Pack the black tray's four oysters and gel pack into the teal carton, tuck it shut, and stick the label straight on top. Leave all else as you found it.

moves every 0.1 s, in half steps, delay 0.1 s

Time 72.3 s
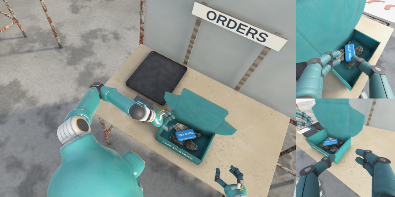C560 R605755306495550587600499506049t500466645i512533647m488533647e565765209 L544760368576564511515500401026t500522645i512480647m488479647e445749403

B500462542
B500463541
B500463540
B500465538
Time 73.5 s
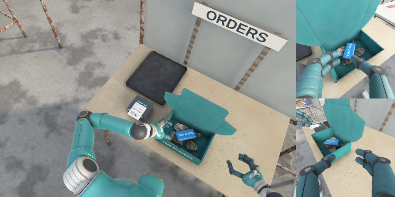C560 R620755318468550581593499537049t500466645i512533647m488533647e612765214 L542760358568564534545500411026t500522645i512480647m488479647e436749361

hold
hold
hold
hold
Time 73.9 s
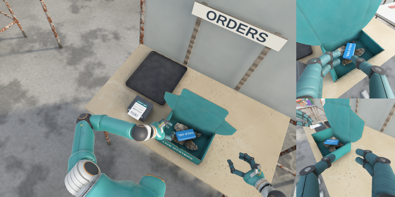C560 R620755319467550580593499538049t500466645i512533647m488533647e613765214 L542760358568564535546500411026t500522645i512480647m488479647e437749360

hold
hold
hold
hold
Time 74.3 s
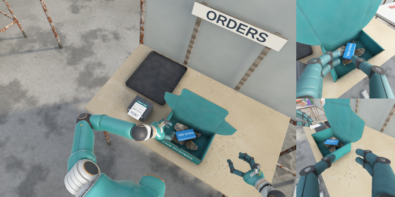C560 R620755319468550580593499538049t500466645i512533647m488533647e613765214 L542760358568564535546500411026t500522645i512480647m488479647e436749360

R506494508498494498500t500508500i500491500m500491500 L495492518500504502500
R511486520496488498500t500503500i500498500m500498500 L491482538498510504500
R519476537492482496500t500512497i500491498m500491498 L481466567496516508500
R526470549490474492500t500505500i500494500m500494500 L475456591496522510500
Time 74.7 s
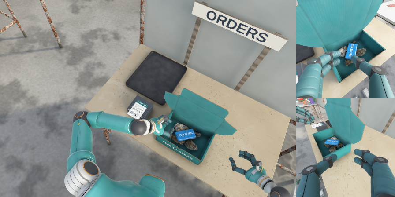C560 R621753322463552577590499543041t500470645i512528647m488528647e615763217 L541757363568566531541500409026t500522645i512480647m488479647e434745361

R532462555488468490500i500495500m500495500 L470446607496526510500
R532460557486468491500t500502502i500496501m500496501 L468444611494528510500
R534456561486466491500t500506499i500495499m500495499 L470440611496530508500
R534460561488468490500t500517494i500487496m500487496 L472448603496532508500
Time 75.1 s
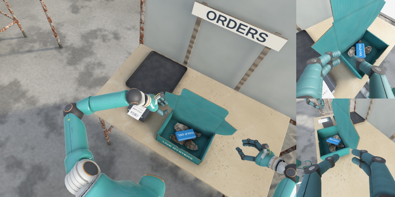C560 R628744335449562560575499566027t500477646i512522647m488522647e624743244 L533744389567573513520499402026t500522645i512480647m488479647e426728364

R528464557490472492500t500501500i500499500m500499500 L479462587498540506500
R522472549490476494500 L485474569500544500500
R510484540492482494500i500506502m500506502 L490486560500550496500
R501494532496488494500 L494494554502556492500
